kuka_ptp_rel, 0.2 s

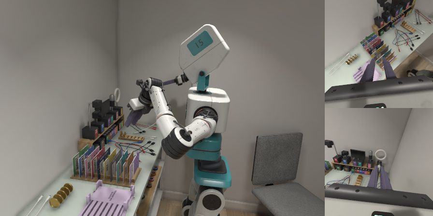R joints -2 49 76 120 80 -95 -10, 368 -559 425, 94 0 -34, 0 -100 0, 10. L joints 97 72 -59 130 101 -85 27, 408 212 370, 47 -33 -82, -57 -82 0, 30. Torso joints 395. Base. Camera 128 1218 767, 12 -95 -29, -99 -14 5

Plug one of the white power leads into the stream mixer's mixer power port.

R: PTP_REL {A1 0.99, A2 2.09, A3 -2.72, A4 -0.48, A5 -0.69, A6 2.07, A7 2.16}
R: GRIP(0.0)
L: PTP_REL {A1 -0.04, A2 0.01, A3 -0.03, A4 -0.05, A5 -0.02, A6 0.03, A7 -0.07}
